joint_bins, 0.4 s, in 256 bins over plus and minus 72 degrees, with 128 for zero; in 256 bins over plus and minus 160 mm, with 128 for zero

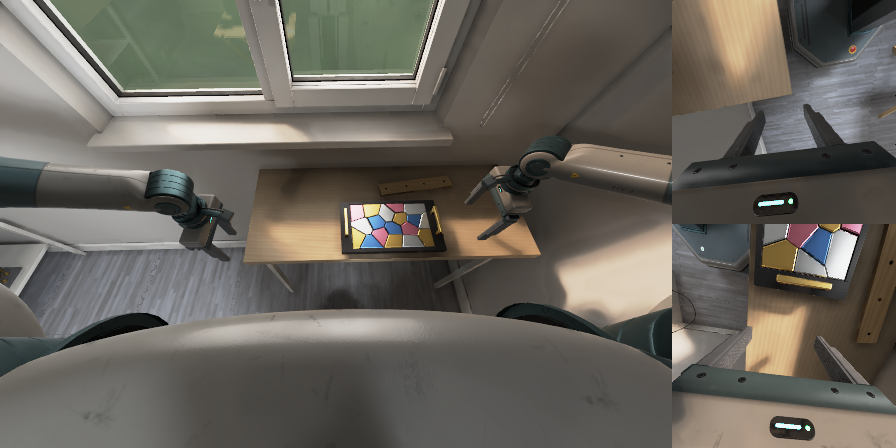R joints 79 75 -104 117 -104 70 -46, 450 -448 90, 0 0 -100, 100 1 0, 116. L joints 90 62 -124 137 -116 67 -12, 380 309 89, 0 0 -100, -100 4 0, 72. Torso joints 793. Base. Camera 118 -3 699, 47 -1 -88, -2 -100 0

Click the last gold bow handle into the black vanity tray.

128 128 128 128 128 128 128 231 128 128 128 128 128 128 128 143 128 128 128 128
